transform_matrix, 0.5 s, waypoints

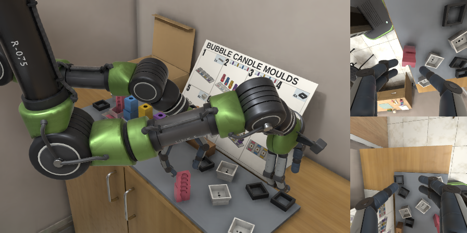R 459 -548 174, 16 -20 -97, -98 5 -18, 41, tips 0 -30 145, 12 29 147, -12 28 146. L 378 -325 123, -11 -18 -98, 86 -51 0, 44, tips 0 31 145, 12 -30 147, -12 -30 146. Base. Camera -136 -716 678, 65 54 -54, 65 -76 3
right matrix: -0.082 -0.983 0.164 0.459 -0.979 0.048 -0.200 -0.548 0.188 -0.177 -0.966 0.174; gripper: 0.041; thumb: 0.000 -0.030 0.145; index: 0.012 0.029 0.147; middle: -0.012 0.028 0.146
left matrix: 0.501 0.859 -0.108 0.378 0.839 -0.512 -0.182 -0.325 -0.212 0.000 -0.977 0.123; gripper: 0.044; thumb: 0.000 0.031 0.145; index: 0.012 -0.030 0.147; middle: -0.012 -0.030 0.146
base: 0.000 0.000 0.000

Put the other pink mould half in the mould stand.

right gripper: 0.040; thumb: 0.000 -0.029 0.145; index: 0.012 0.028 0.146
left matrix: 0.507 0.855 -0.108 0.378 0.838 -0.519 -0.170 -0.325 -0.202 -0.004 -0.979 0.096
